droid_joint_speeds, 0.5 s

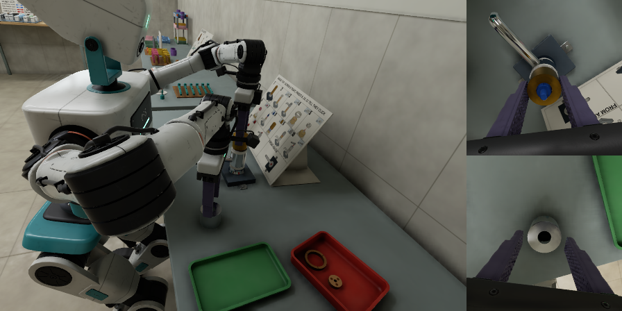R joints 127 43 -108 124 116 -82 86, 341 -156 70, 0 0 -100, -21 -98 0, 67. L joints 112 21 -85 90 112 -103 -124, 429 61 151, 0 0 -100, 28 96 0, 49. Torso joints 216. Base. Camera 329 -649 530, 10 84 -53, 99 -6 9

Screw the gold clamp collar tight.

[0.00, 0.00, 0.00, 0.00, 0.00, 0.00, 0.00, 0.48, -0.03, 0.00, 0.03, 0.01, -0.02, -0.02, -0.44, 0.50, 0.001, 0.000, 0.000, 0.000]
